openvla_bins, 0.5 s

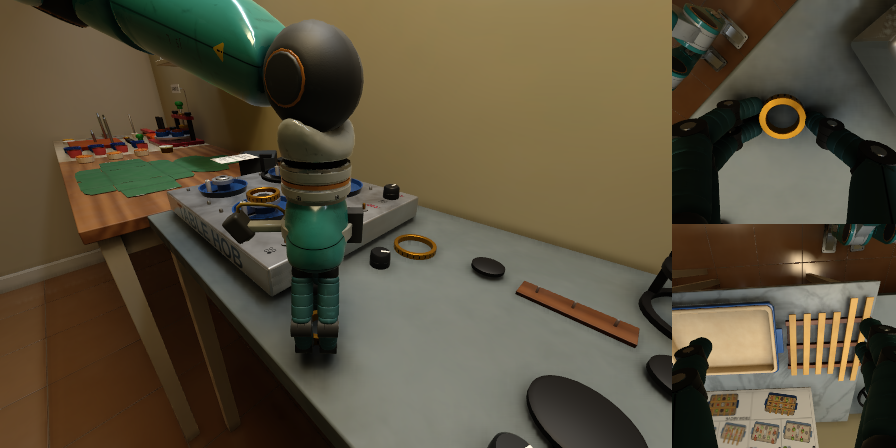R 399 107 -291, 0 90 44, -71 -31 63, 126, tips 0 -75 146, 12 74 147, -12 74 147. L -19 106 298, -1 90 44, 0 -44 90, 37, tips 0 28 146, 12 -27 147, -12 -27 147. Base. Head 45 26. Camera 242, 0 -90 -44

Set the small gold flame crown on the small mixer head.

128 128 128 128 128 128 255 128 128 128 128 128 128 128 128 128 128 128 129 128 128 128 42 128 126 126 128 128 127 128 128 127 128 128 128 128 128
